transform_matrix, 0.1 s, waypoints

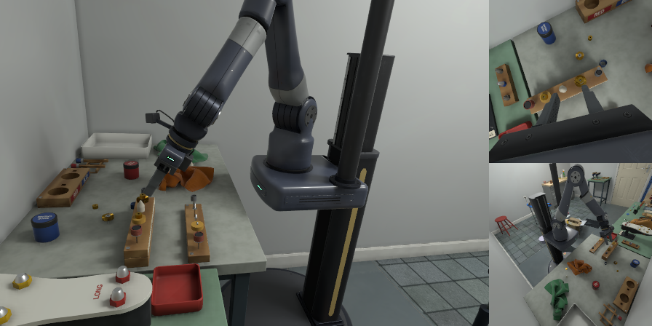R 479 185 928, 50 -10 -86, -16 -99 2, 45. Base. Camera 430 864 1242, -23 -91 -35, -97 22 8
matrix: 0.854 -0.161 0.495 0.479 -0.130 -0.987 -0.097 0.185 0.504 0.018 -0.863 0.928; gripper: 0.045
base: 0.000 0.000 0.000

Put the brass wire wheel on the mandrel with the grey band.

matrix: 0.858 -0.164 0.488 0.533 -0.133 -0.986 -0.099 0.152 0.497 0.020 -0.867 0.928
